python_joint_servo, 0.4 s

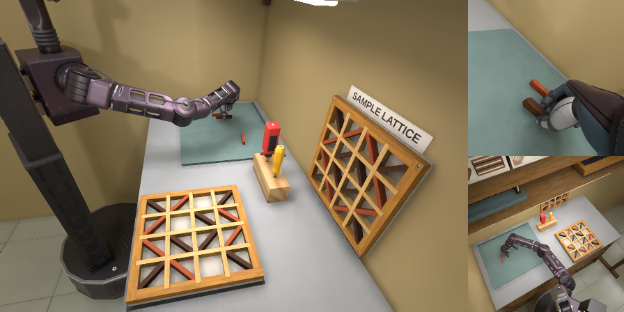R joints 63 36 -48 54 85 -71 -50, 622 -224 44, 0 0 -100, 57 82 0, 8, tips 13 29 105, 20 50 106, 6 49 106, -8 34 50, -18 34 45. Torso joints 634. Base. Camera -123 -988 614, 59 53 -61, 70 -71 5
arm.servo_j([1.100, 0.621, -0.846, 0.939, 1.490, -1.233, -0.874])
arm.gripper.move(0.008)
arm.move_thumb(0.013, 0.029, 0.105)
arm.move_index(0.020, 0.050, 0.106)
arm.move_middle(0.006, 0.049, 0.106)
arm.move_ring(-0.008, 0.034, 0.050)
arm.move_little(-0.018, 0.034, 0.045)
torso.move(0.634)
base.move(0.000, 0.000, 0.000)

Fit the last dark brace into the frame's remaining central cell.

arm.servo_j([0.971, 0.953, -0.812, 1.463, 1.451, -1.146, -0.388])
arm.gripper.move(0.000)
arm.move_thumb(0.013, 0.039, 0.102)
arm.move_index(0.019, 0.045, 0.105)
arm.move_middle(0.005, 0.044, 0.104)
arm.move_ring(-0.009, 0.035, 0.049)
arm.move_little(-0.018, 0.034, 0.044)
